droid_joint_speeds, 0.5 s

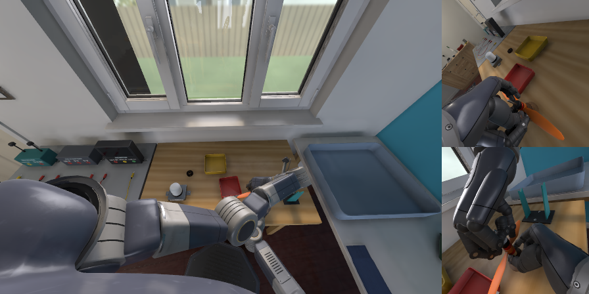R joints -29 -12 -11 74 95 45 -5, 434 -75 41, 72 45 -53, 53 -85 0, 4, tips 15 33 124, 16 59 125, 7 45 63, -10 43 56, -22 42 51. L joints -55 55 32 21 -52 -100 137, 440 -71 87, 0 0 -100, 2 -100 0, 28, tips 15 -25 124, 24 -68 125, 6 -68 125, -10 -40 66, -21 -39 60. Torso joints 691. Base. Camera 106 19 786, 61 17 -78, 27 -96 0

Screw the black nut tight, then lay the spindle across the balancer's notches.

[0.00, 0.00, 0.00, 0.00, 0.00, 0.00, 0.00, 1.00, 0.000, 0.000, 0.000, 0.000, 0.000, 0.000, 0.000, 0.000, 0.000, 0.000, 0.000, 0.000, 0.000, 0.000, 0.000, 0.00, -0.01, 0.00, 0.02, 0.00, 0.00, -0.02, 0.81, 0.001, -0.010, 0.002, 0.000, 0.006, 0.000, 0.000, 0.013, 0.000, 0.000, 0.000, 0.000, 0.000, 0.000, 0.000, 0.000, 0.000, 0.000, 0.000]
